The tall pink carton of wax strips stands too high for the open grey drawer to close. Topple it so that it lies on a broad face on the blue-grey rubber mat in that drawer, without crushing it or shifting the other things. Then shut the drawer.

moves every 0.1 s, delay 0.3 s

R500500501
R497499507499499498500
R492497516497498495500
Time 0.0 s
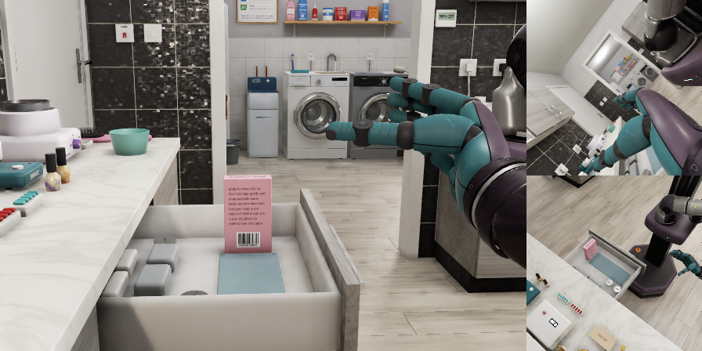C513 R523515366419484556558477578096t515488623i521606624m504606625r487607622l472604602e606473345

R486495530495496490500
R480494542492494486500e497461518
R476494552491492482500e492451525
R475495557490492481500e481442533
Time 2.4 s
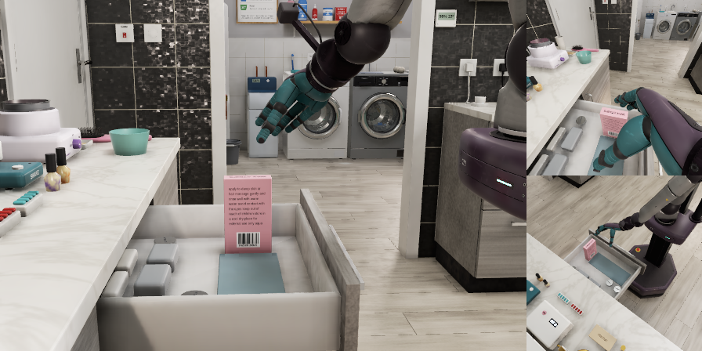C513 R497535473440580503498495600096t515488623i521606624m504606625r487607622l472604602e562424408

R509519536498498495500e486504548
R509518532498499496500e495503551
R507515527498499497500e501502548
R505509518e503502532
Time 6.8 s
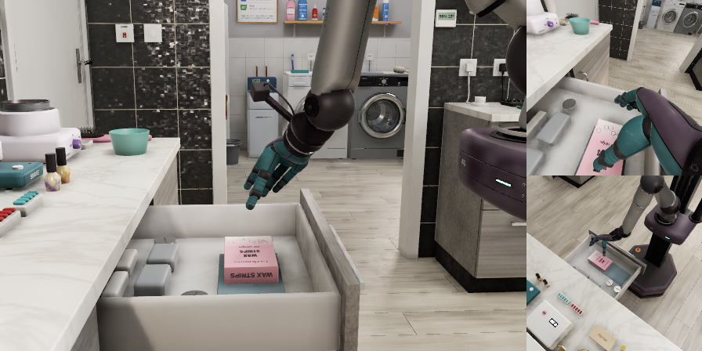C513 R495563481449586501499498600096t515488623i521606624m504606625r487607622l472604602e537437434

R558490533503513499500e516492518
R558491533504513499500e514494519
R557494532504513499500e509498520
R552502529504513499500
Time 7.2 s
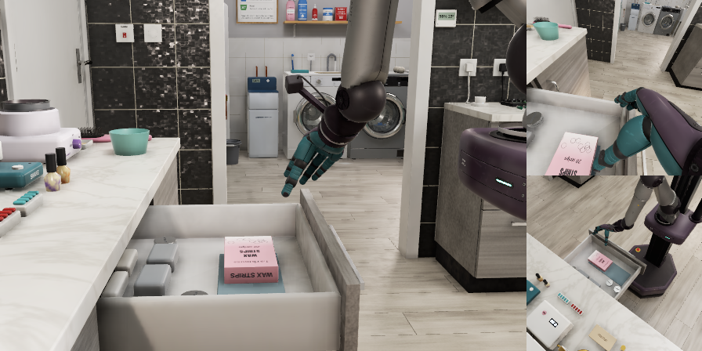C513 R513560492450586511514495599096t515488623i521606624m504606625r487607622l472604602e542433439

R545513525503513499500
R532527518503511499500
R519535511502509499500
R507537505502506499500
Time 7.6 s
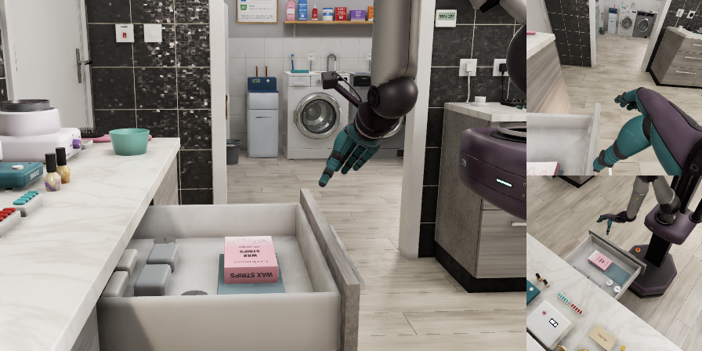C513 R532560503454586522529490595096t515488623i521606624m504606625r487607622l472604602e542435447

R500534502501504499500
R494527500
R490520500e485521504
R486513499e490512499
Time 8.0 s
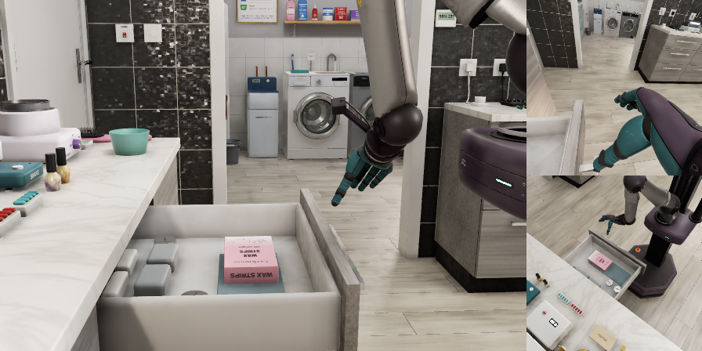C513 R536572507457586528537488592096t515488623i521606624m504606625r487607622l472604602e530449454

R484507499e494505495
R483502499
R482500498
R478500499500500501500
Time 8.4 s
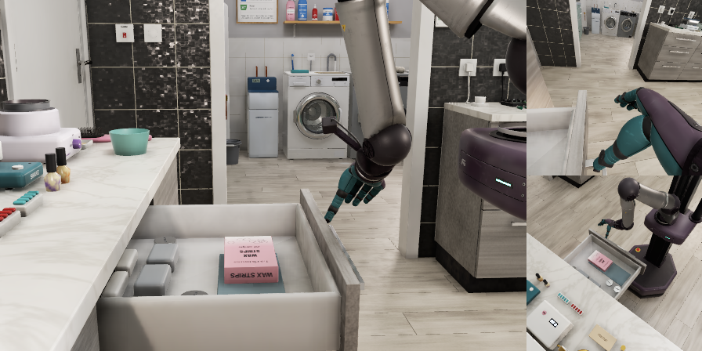C513 R531578507458586529537488592096t515488623i521606624m504606625r487607622l472604602e526455454

R471501498500499502500
R462502498500498503500t507498500
R454502498500497504500t508497500e495501488
R448502498500497505500t509497500e494502488
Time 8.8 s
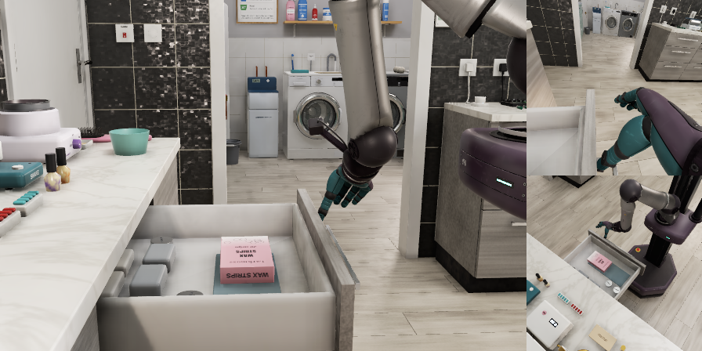C513 R525578506457586528537488592096t510489623i521606624m504606625r487607622l472604602e525454451

R445502498499497505500t510497500e494504488
R444501498499497505500t510497500e493505487
R445501498499497505500e492506488
R445500498499497505500t509497500e492507489
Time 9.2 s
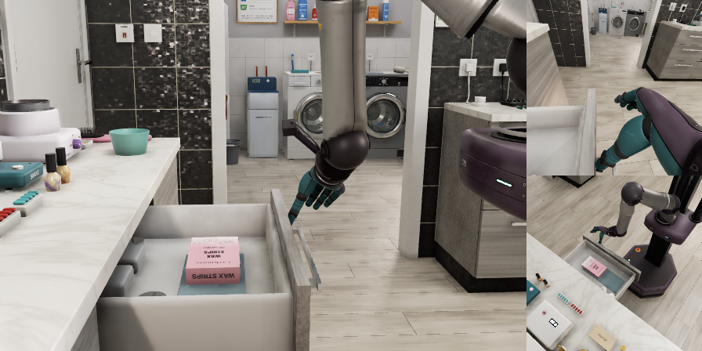C513 R508579505452584526533490594096t512489623i521606624m504606625r487607622l472604602e523455447

R445500498499497505500t509497500e492509491
R445500498499497505500e492510492
R445500498499497505500t510498500e492510493
R445500498499497505500e491513493
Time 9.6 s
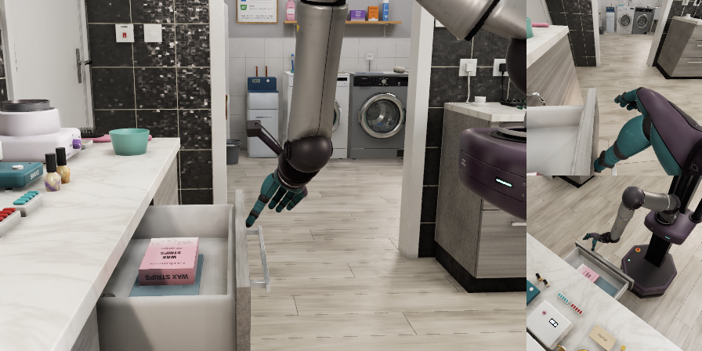C513 R489580504447582522530493595096t514488623i521606624m504606625r487607622l472604602e520457443

R444500497499497505500e491514494
R445500497499498505500e490516495
R446500497499498505500e490517496
R452499498499498505500e491516497
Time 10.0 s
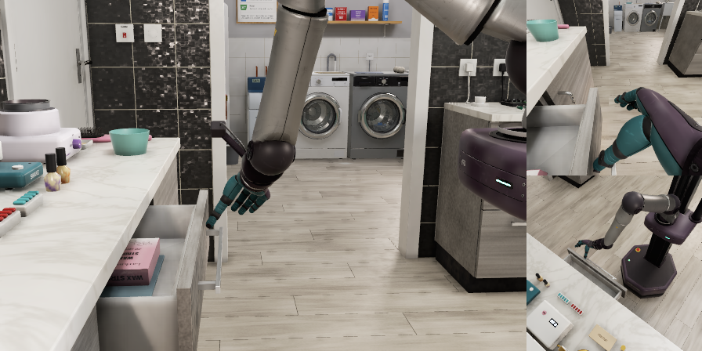C513 R471580503442579519526495597096t515487623i521606624m504606625r487607622l472604602e517462441

R458499498499498504500e493514498
R469499499t506499500
R478499499500499502500
R484499499
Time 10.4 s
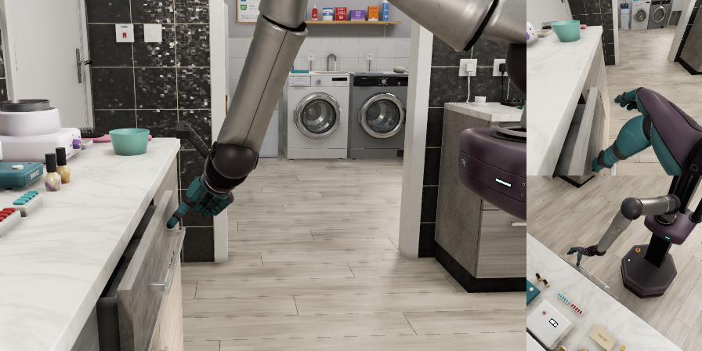C513 R453581502438577517523497597096t517487623i521606624m504606625r487607622l472604602e514467440

R488499500t502500500
R493499500t495501500
Rt496502500
hold
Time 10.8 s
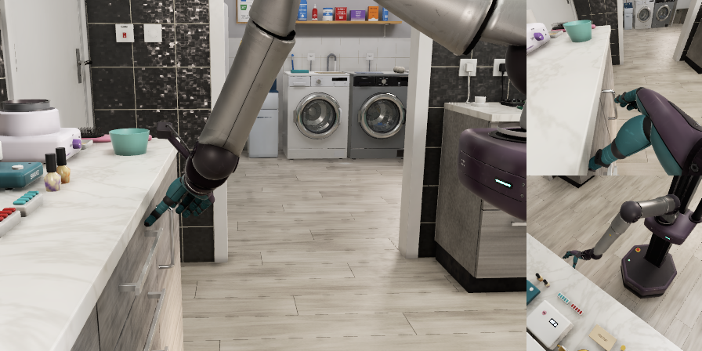C513 R447580502437576516522498598096t519486623i521606624m504606625r487607622l472604602e513469439

hold
Rt502501501
hold
R506497501500501499500
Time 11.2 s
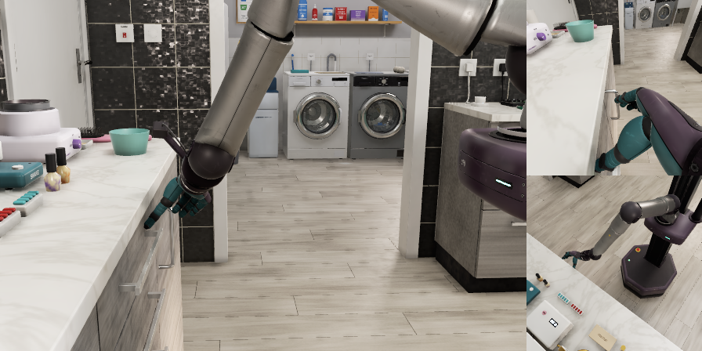C513 R445580502436576515521498598096t513487622i521606624m504606625r487607622l472604602e513470439

R515493501t503501500
R527487502501501497500t502500500
R539482502501501496500t500499500e513473498
R545478502501501495500t499499500e517469499
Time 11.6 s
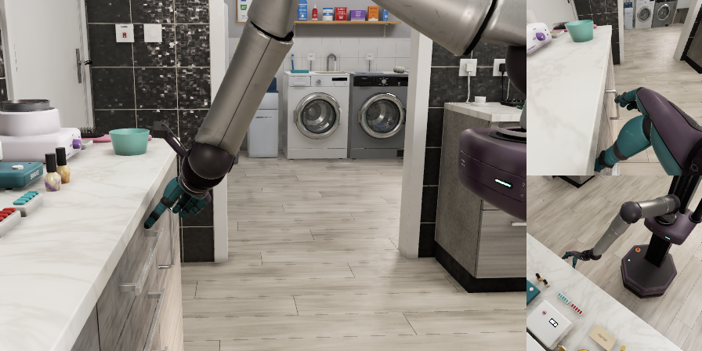C513 R447580502437576516522498598096t516489623i521606624m504606625r487607622l472604602e513468439

R548477503501501495500e519468500
R542480502501501495500
R533485502
R521491501500500497500
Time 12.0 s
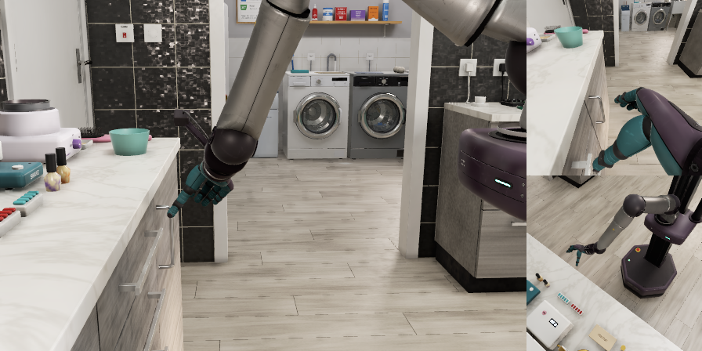C513 R461573503441579518523495597096t515488623i521606624m504606625r487607622l472604602e519458438

hold
R505498500500500499500
hold
R501499500
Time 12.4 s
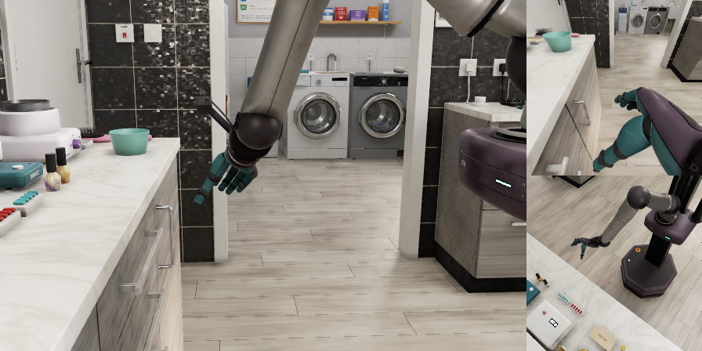C513 R470569504444581518523494597096t515488623i521606624m504606625r487607622l472604602e522453438

hold
hold
hold
hold
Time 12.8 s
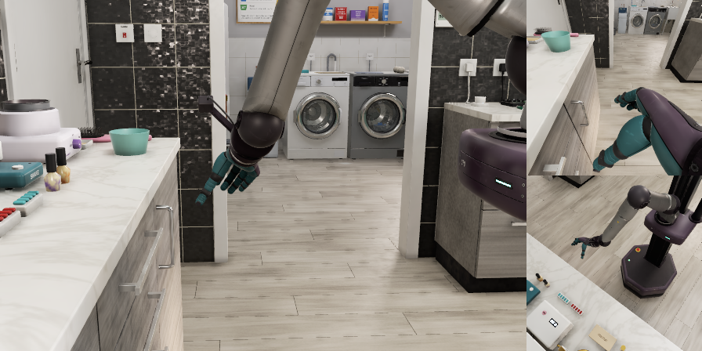C513 R470569504444581518523494597096t515488623i521606624m504606625r487607622l472604602e522453438

hold
hold
hold
hold
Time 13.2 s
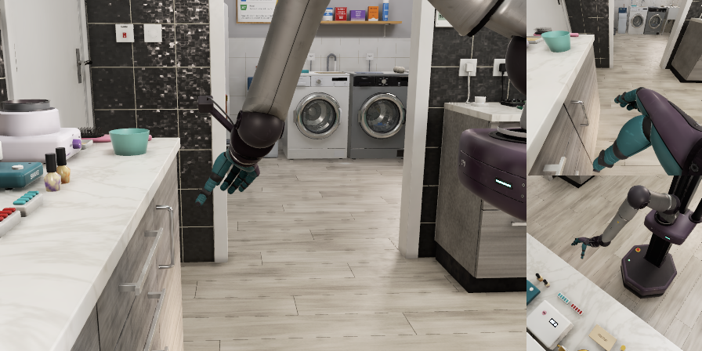C513 R470569504444581518523494597096t515488623i521606624m504606625r487607622l472604602e522453438

hold
hold
hold
hold
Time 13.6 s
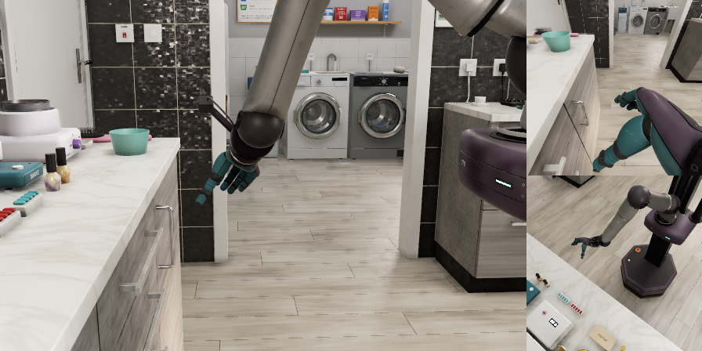C513 R470569504444581518523494597096t515488623i521606624m504606625r487607622l472604602e522453438

hold
hold
hold
hold
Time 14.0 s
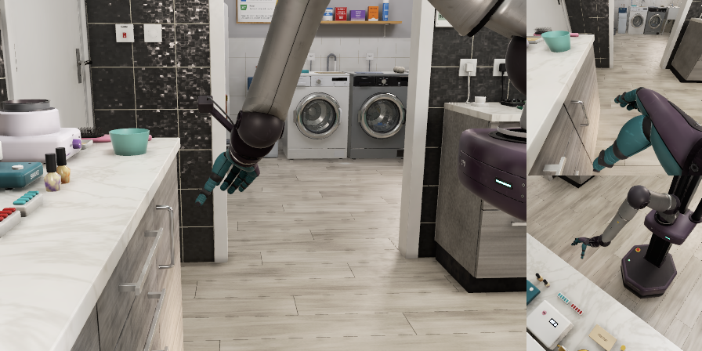C513 R470569504444581518523494597096t515488623i521606624m504606625r487607622l472604602e522453438

done
